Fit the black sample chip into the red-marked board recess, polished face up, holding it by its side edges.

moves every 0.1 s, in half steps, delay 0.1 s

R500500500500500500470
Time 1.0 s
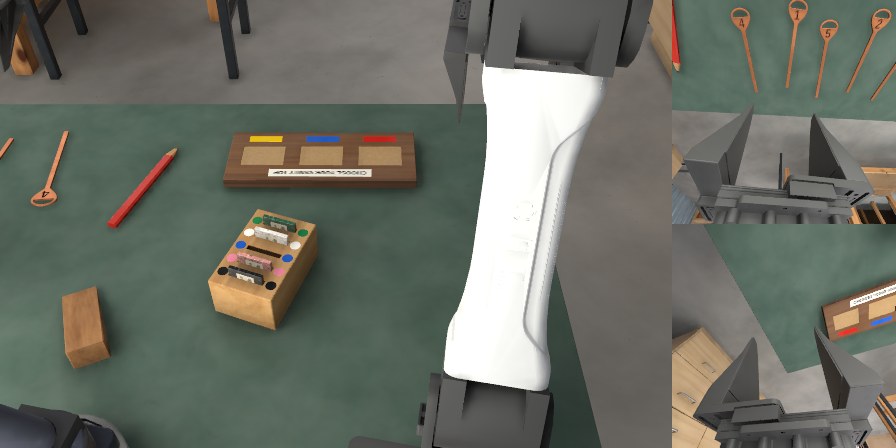C545 R540603386499600499402499521075 L395601417500600499402501521075

R475502487
R437506468503502500500
R404508449504504502500
R388506441506504500500
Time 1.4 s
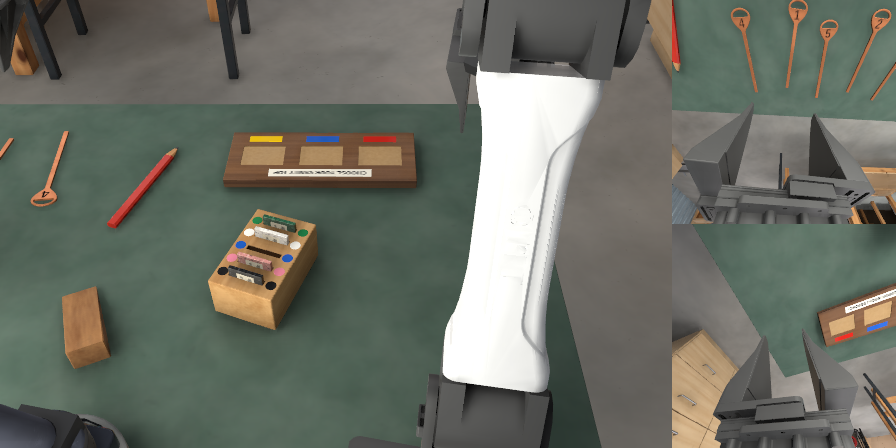C545 R534604383499600498402499522045 L395601417500600499402501521075

R388506441506506500500
R391510439506506497500
R392512436503506497500
R393512435503506497500
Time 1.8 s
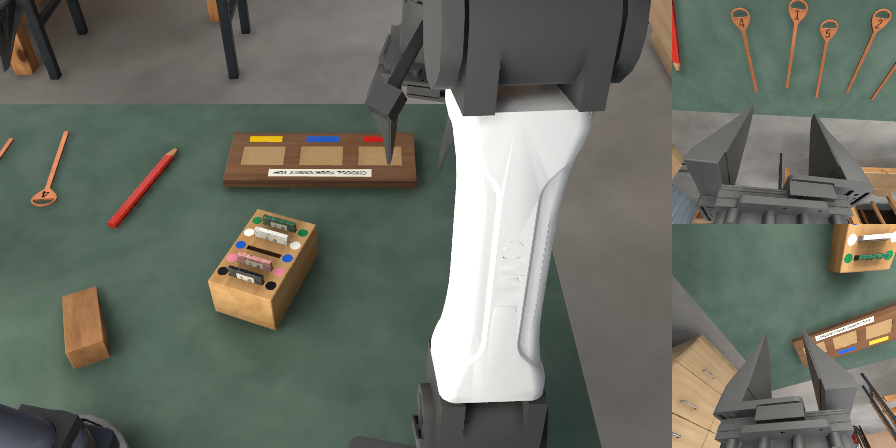C545 R514606373499600501403499525045 L395601417500600499402501521075

R393512437504508499500
R393512437504508499500
R393514437504508499500
R393518437504510499500
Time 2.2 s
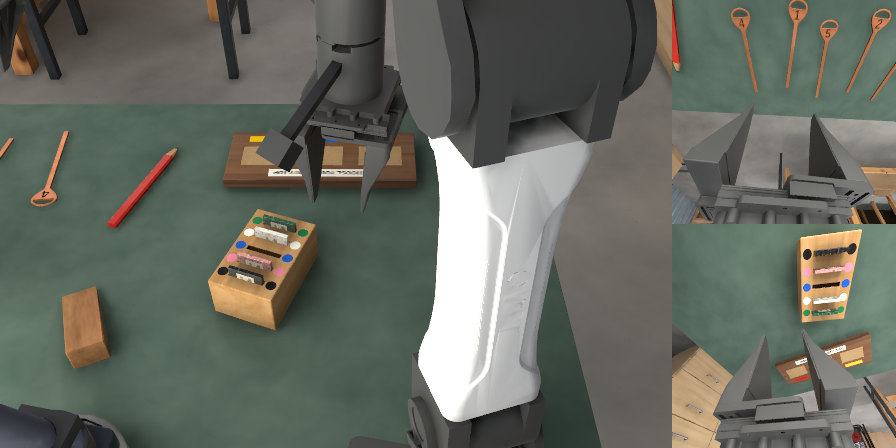C545 R496608363500600502404499529045 L395601417500600499402501521075

R404522444504510499500
R418526450503512497500
R441522461502510496500
R465518475503510497500
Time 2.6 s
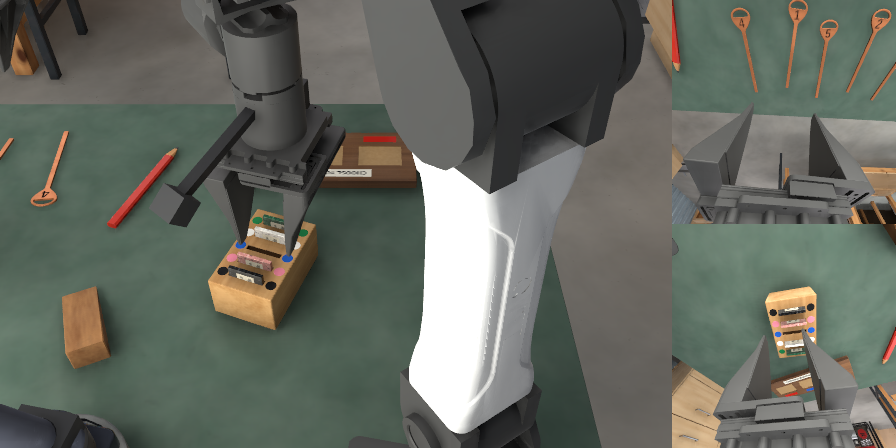C545 R479612354501600504406499535045 L395601417500600499402501521075

R482514486
hold
hold
hold
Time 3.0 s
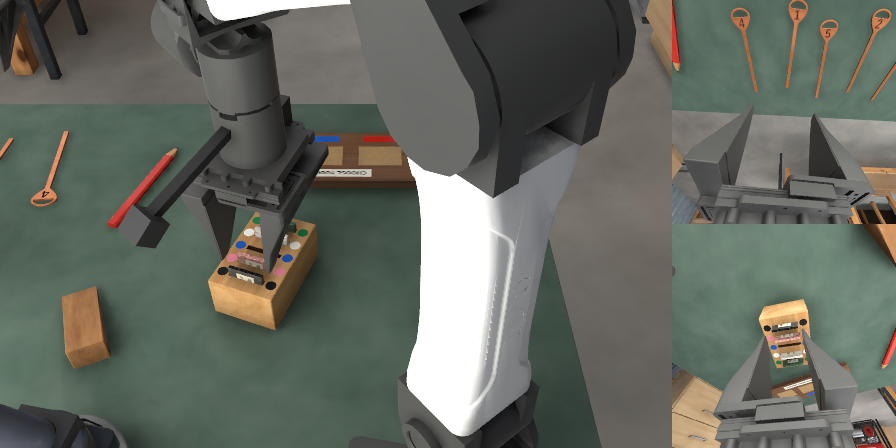C545 R476614351501600504407499538045 L395601417500600499402501521075

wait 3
R503512500500502500500
R504520502499502501500
R504522502497502503500
R501518501
R501514501499500501500
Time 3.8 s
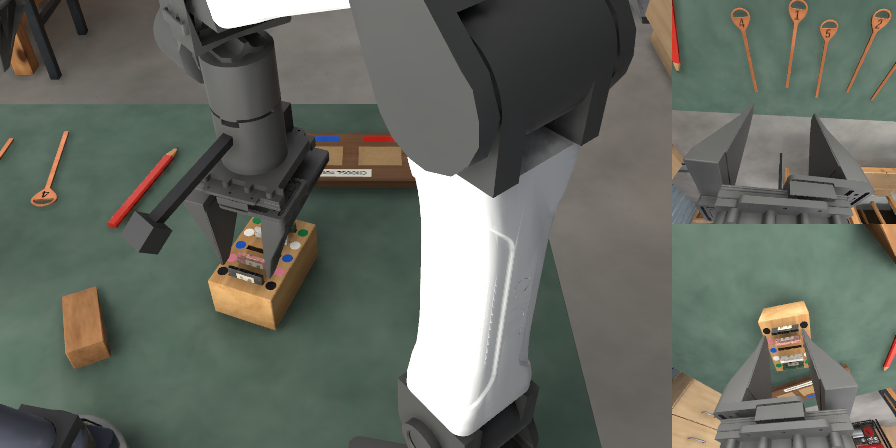C545 R476615352500600504408499538045 L395601417500600499402501521075

R503512500
hold
hold
hold
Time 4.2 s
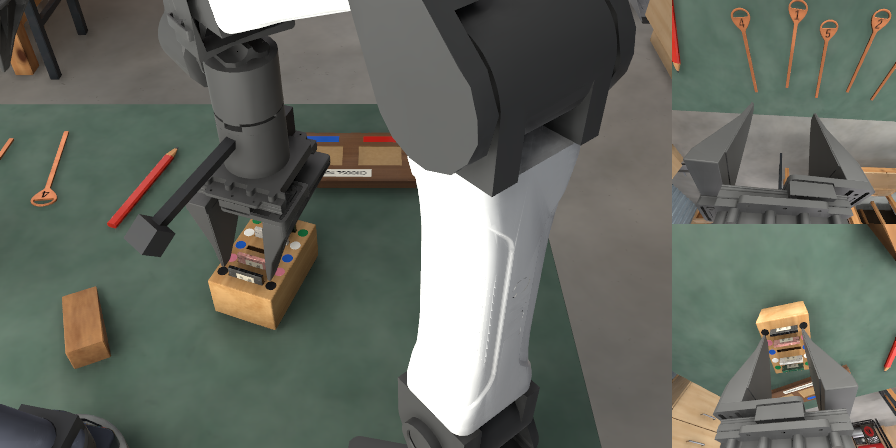C545 R476616352500600505408498538045 L395601417500600499402501521075

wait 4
R501508499499500501497
R501506499499500501496
R501506499497500500497
hold
R501504499497500500497
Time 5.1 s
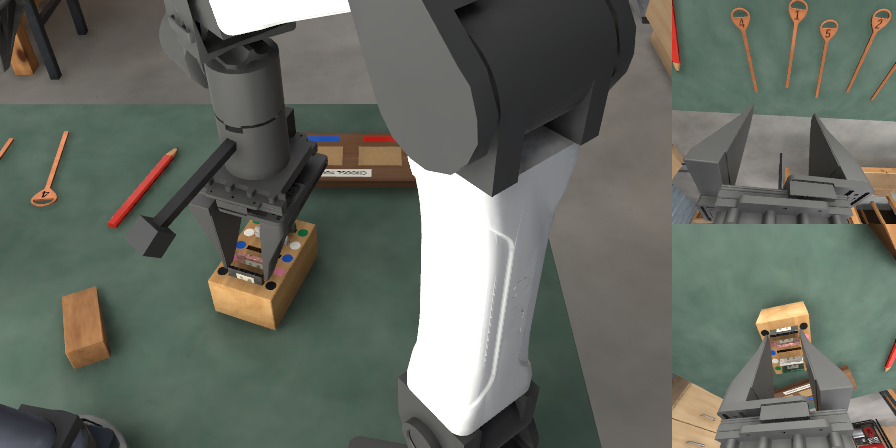C545 R476617352499600504408498539039 L395601417500600499402501521075

hold
R503504500499500501497
hold
hold
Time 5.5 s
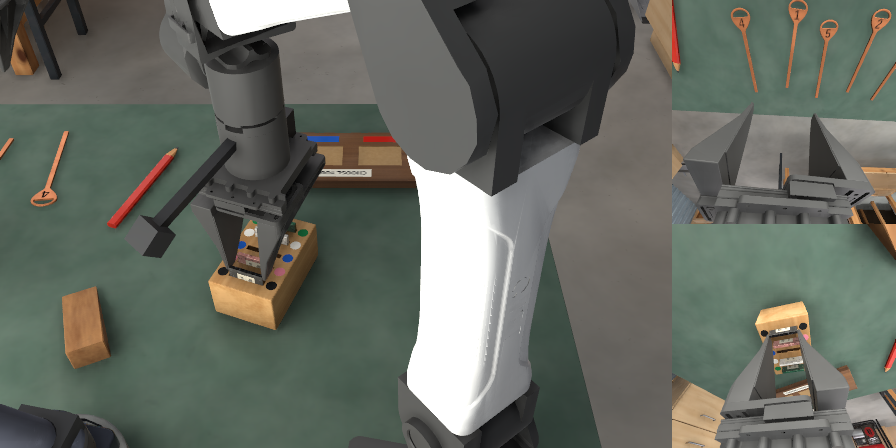C545 R476617352499600504408498539035 L395601417500600499402501521075

hold
R500494497
R497478497501498501500
R496460498
R496444501
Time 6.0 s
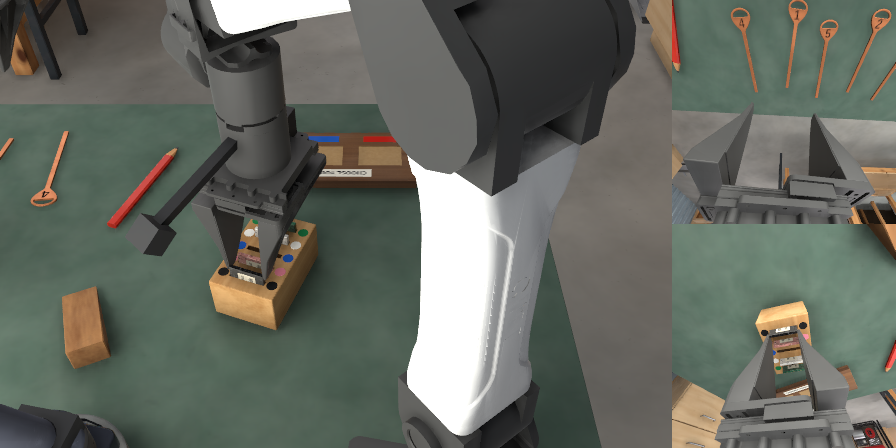C545 R476616352499600504408498538035 L395601417500600499402501521075

R496438501
R497438500
R497446500506492500500
R497458500509482498500
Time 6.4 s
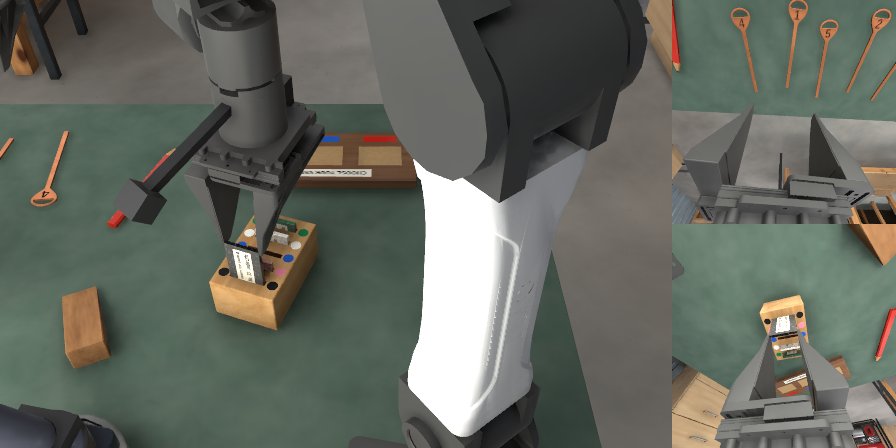C545 R476607352499600504408498538035 L395601417500600499402501521075

R498468507516470497500
R499472517519462497500
R506472527521458497500
R514472536523460498500
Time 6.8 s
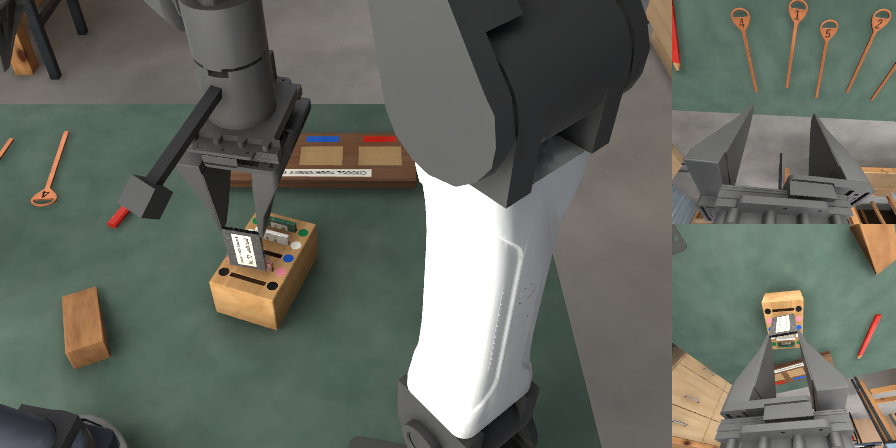C545 R477603353501599511402498522035 L395601417500600499402501521075

R520476541523458498500
R526484541520458498500
R530486546518458500500
R530488548518458502500
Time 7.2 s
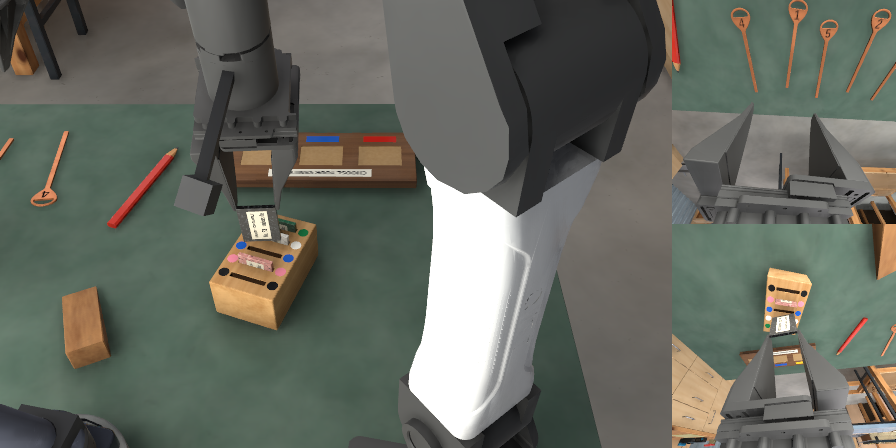C545 R480601359499598521400499497035 L395601417500600499402501521075

R533490551520456504500
R535494554520456504500
R539496556518456502500
R542496559518456505500
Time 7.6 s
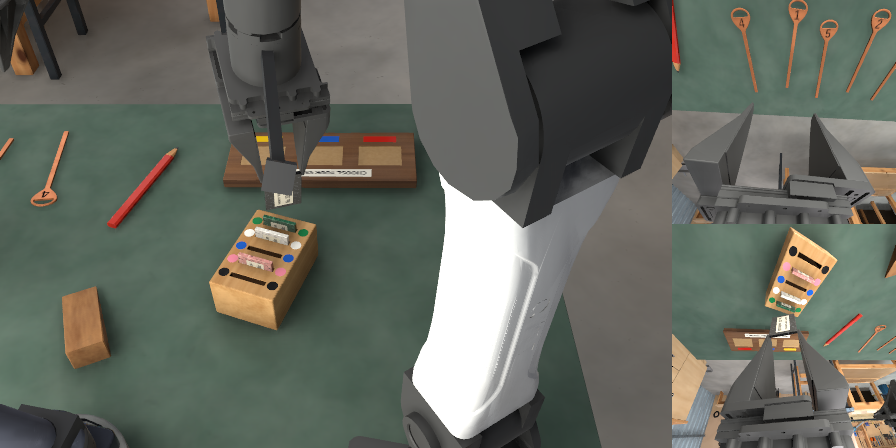C545 R486599368491595530404500472035 L395601417500600499402501521075

R543500560517456507500
R543506560514456506500
R542508565515456508500
R541506570517456507500
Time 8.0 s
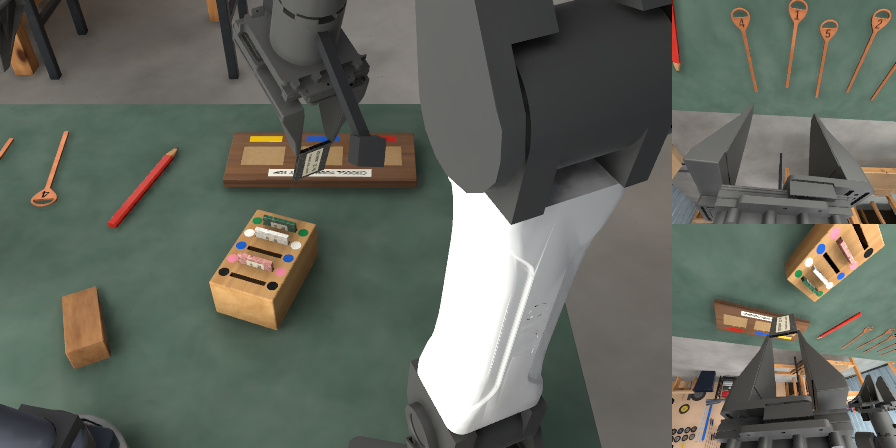C545 R493599378479591535415501448035 L395601417500600499402501521075

R543508572516456509500
R542508567515456511500
R542510565513456512500
R541512560512456511500
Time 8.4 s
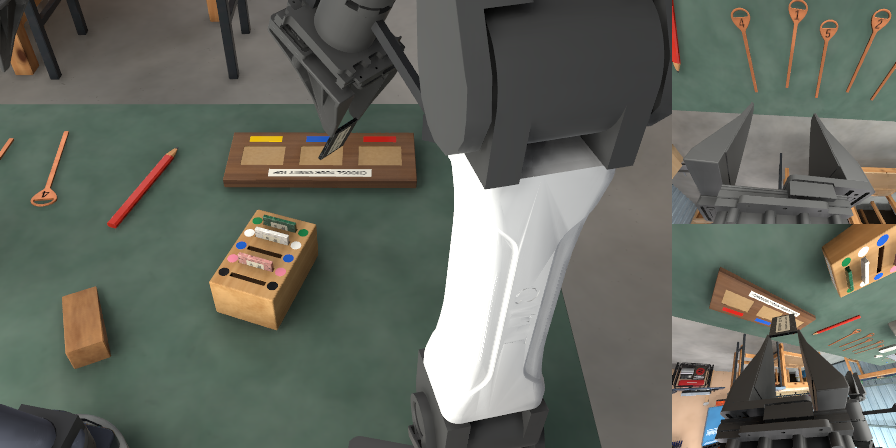C545 R500602388466587534431501427035 L395601417500600499402501521075

R538516557511456512500
R537520553509456513500
R534524547509456516500
R530526540508456515500
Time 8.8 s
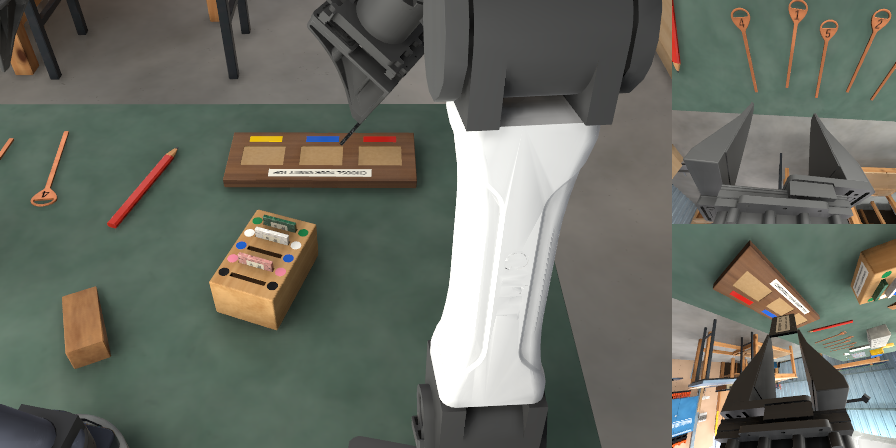C545 R507605397451583528453502412035 L395601417500600499402501521075

R527530533506456516500
R523532528505456517500
R517534522505460517500
R513530515503464516500
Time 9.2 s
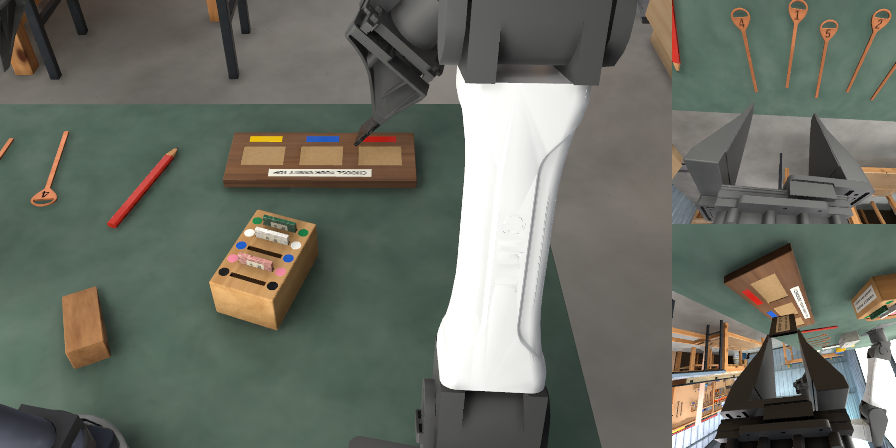C545 R511610403438577516477503403035 L395601417500600499402501521075

R508526509501470513500
R505518506501478510500
R503512506
R501506504501494504500
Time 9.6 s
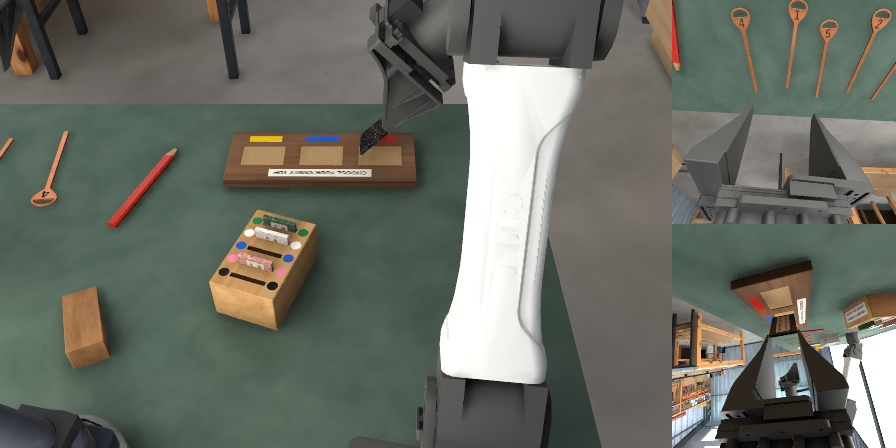C545 R512614404432573506494503400035 L395601417500600499402501521075

hold
hold
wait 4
R499512501494500500500
R493520498487498498500
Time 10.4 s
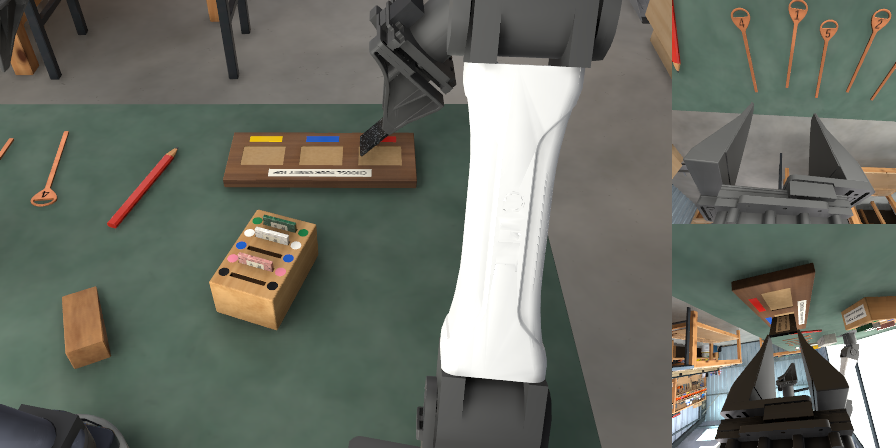C545 R512615404431573505495503400035 L395601417500600499402501521075

R496524498486500496500
R497520500489500497500
R505516503493500498500
R512514505497500500500
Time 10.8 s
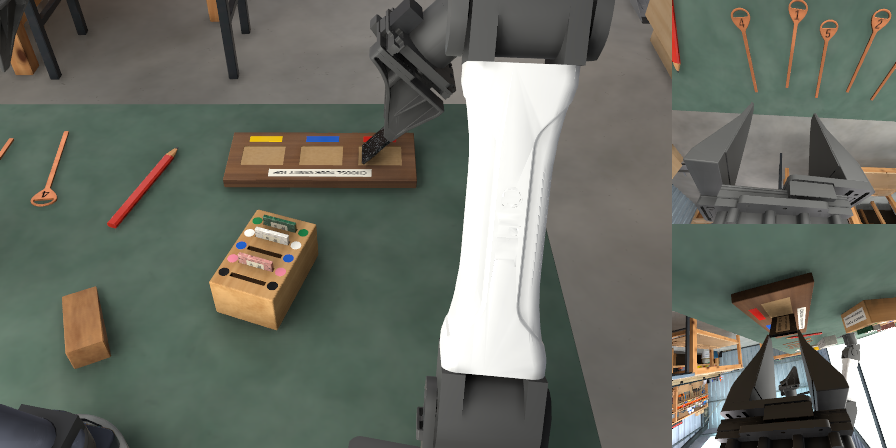C545 R512618403432574501495497400035 L395601417500600499402501521075

R512518505
R511524503
R511518503506500500500
R508510503511500501500
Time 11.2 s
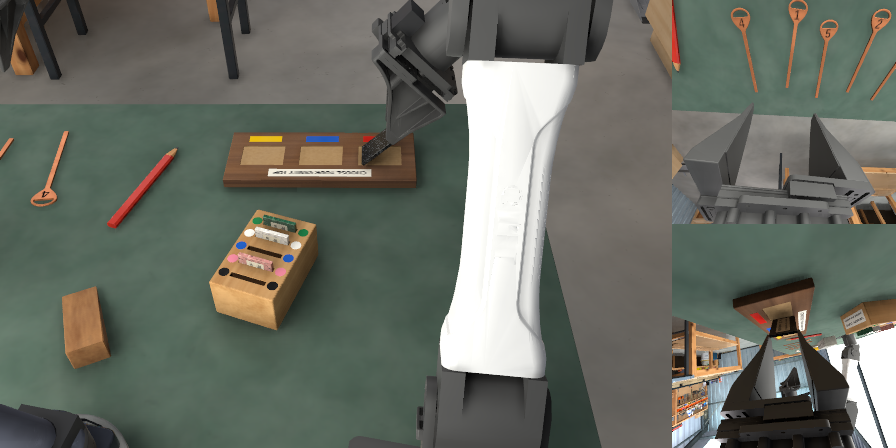C545 R514619404432574501495496400035 L395601417500600499402501521075

R506510500511500501500
R503504500510500502500
R500498500
R499496501507500502500
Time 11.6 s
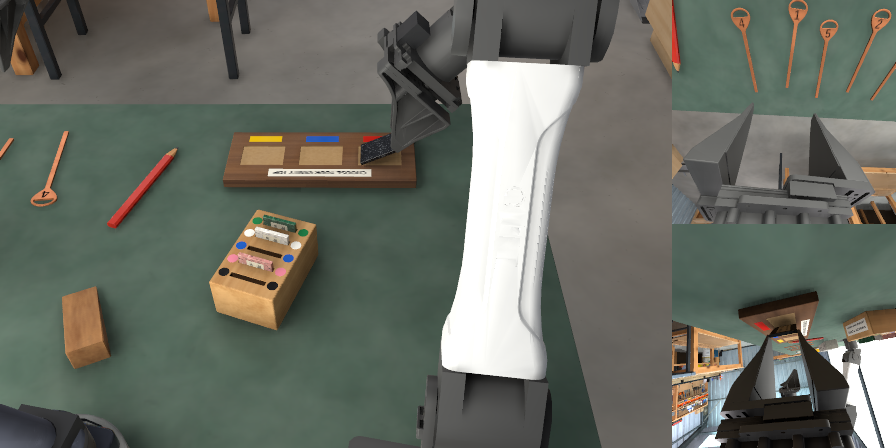C545 R515622404432574504495501400035 L395601417500600499402501521075

hold
R500494500
hold
hold
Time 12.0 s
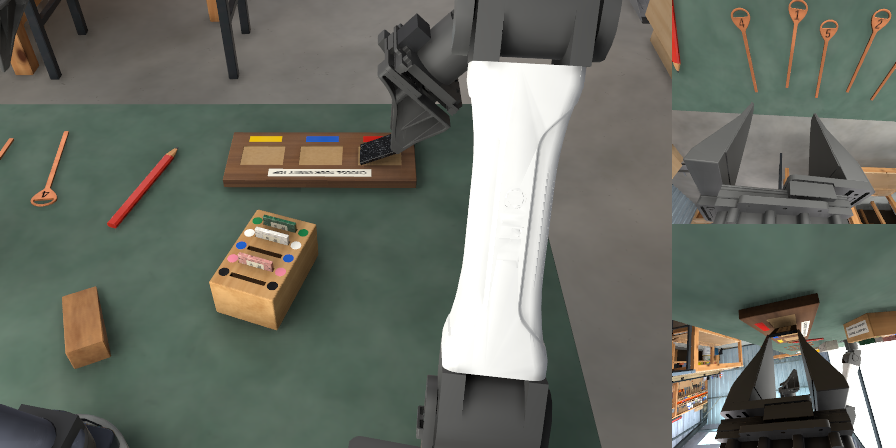C545 R515622404432573505495502400035 L395601417500600499402501521075

hold
R497508500500498503500
R495522497497498503500
R490528495
R486532494494498503500
R483530493
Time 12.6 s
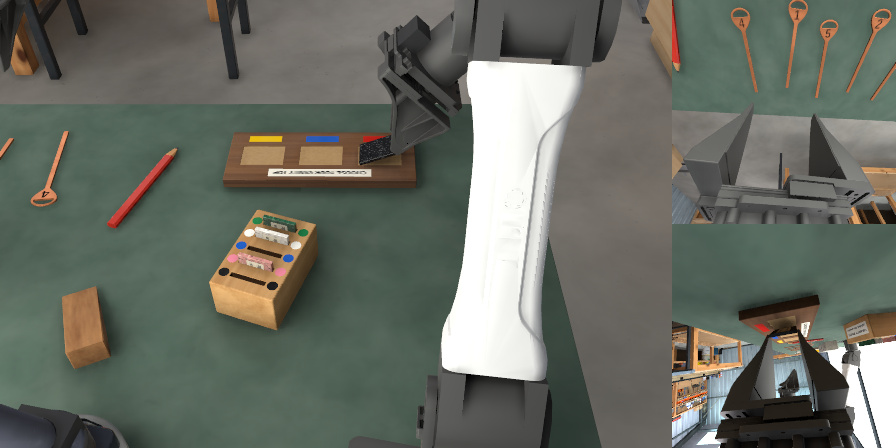C545 R514623404432573505496502400035 L395601417500600499402501521075

R483528493
R489524494497500503500
R493520495
R496516496
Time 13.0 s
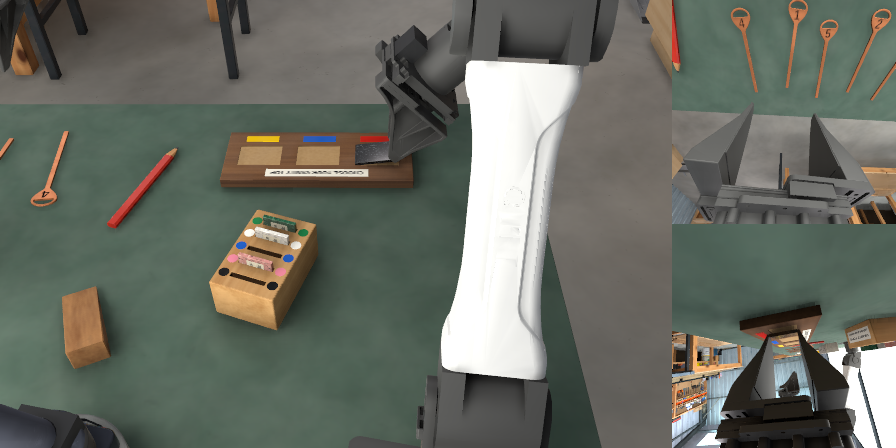C545 R513626404432573504496502400035 L395601417500600499402501521075

hold
R493512495
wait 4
R492506500499500501500
R487502504500500500500
R484500501
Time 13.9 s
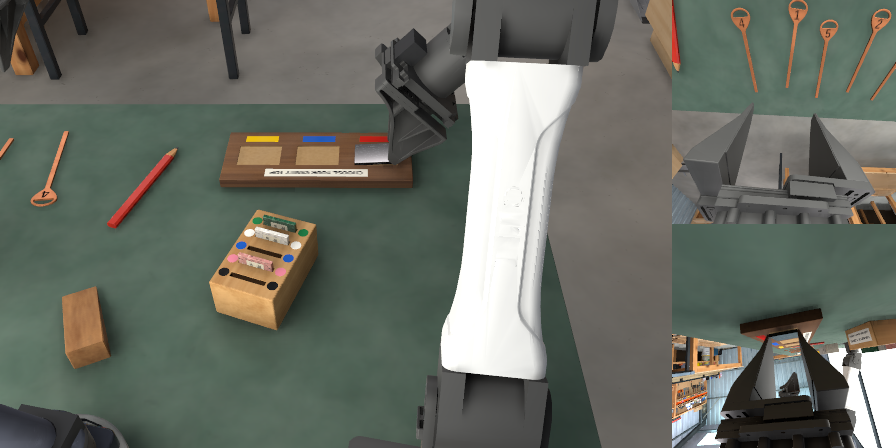C545 R513626404432573504496502400035 L395601417500600499402501521075

R486500496
R488500495
hold
hold
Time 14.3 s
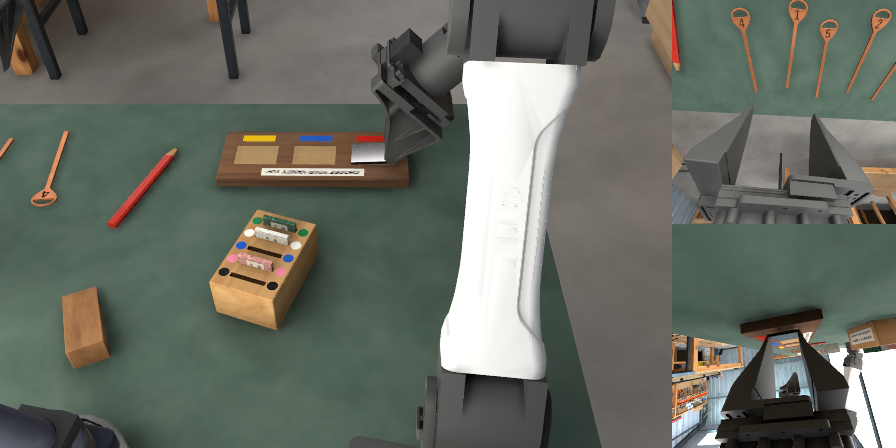C545 R512626404432573505495502400035 L395601417500600499402501521075

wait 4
R492500494499498501504
hold
hold
hold
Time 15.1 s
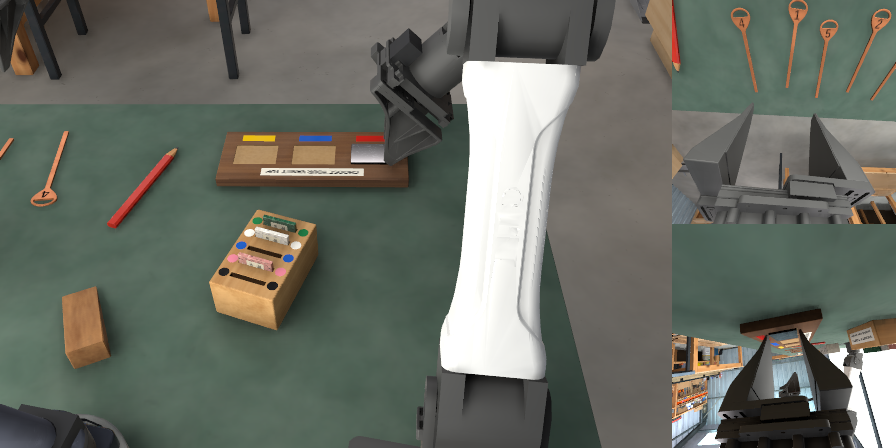C545 R512626404432573504496502400039 L395601417500600499402501521075

R493492498500500497500
R497480500502500493500
R500462503501500483500
R501442504503500473500
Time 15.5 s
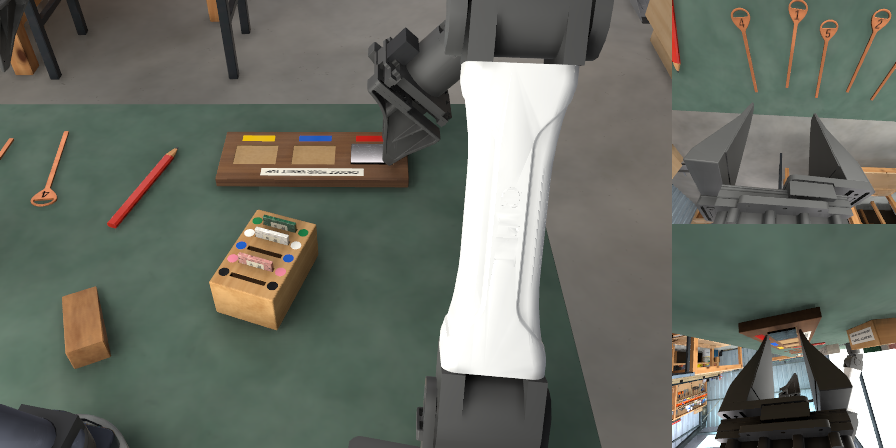C545 R512625404434575504496501400039 L395601417500600499402501521075

R500424508503502465536
R498416507504502462500
R497418505502502463500
R497430503503502468500
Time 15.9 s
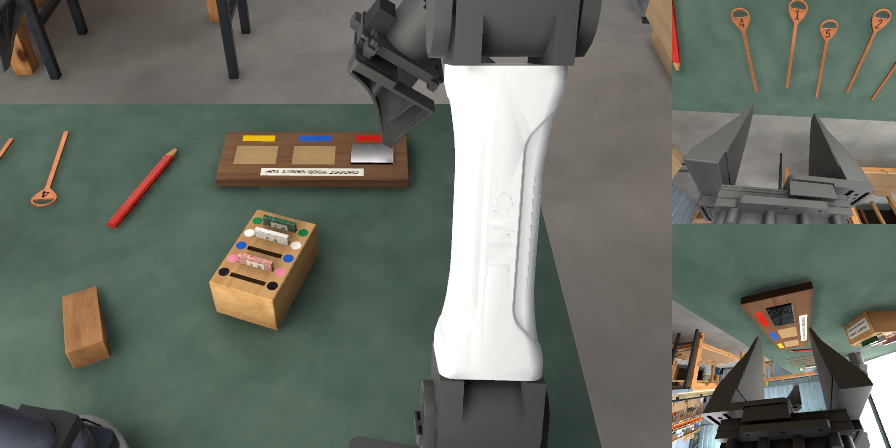C545 R512615404449586504495502400073 L395601417500600499402501521075

R499446501500500473500
R500464500498500480500
R499478501498500486500
hold
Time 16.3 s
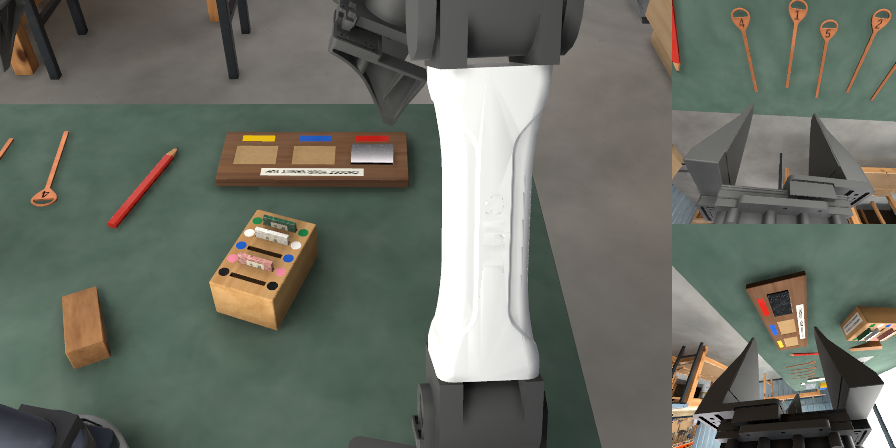C545 R512607404463593504496502400075 L395601417500600499402501521075

hold
hold
hold
hold
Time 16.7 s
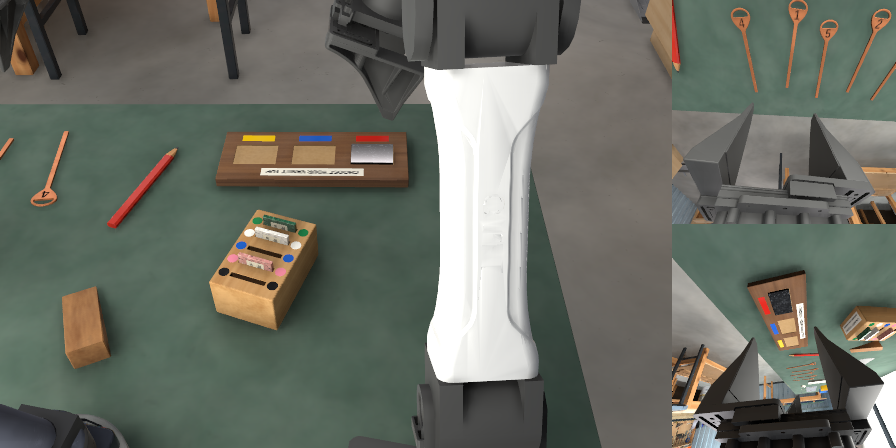C545 R512606405464593504496502400075 L395601417500600499402501521075

hold
hold
hold
hold
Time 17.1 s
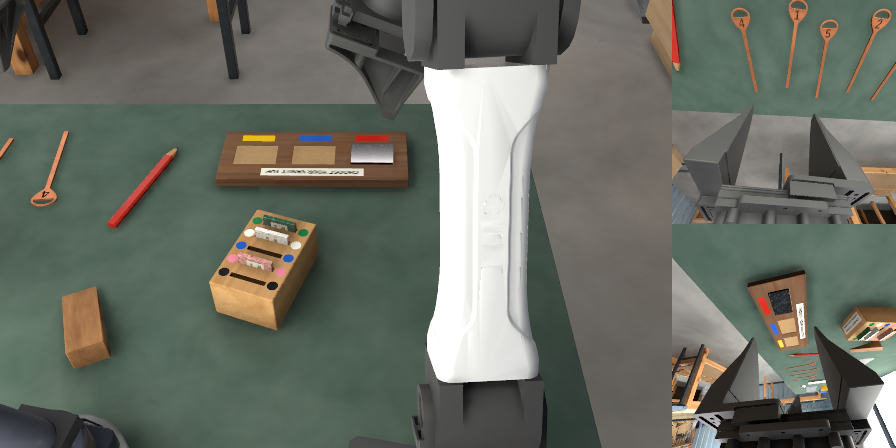C545 R512606405464593504496502400075 L395601417500600499402501521075

hold
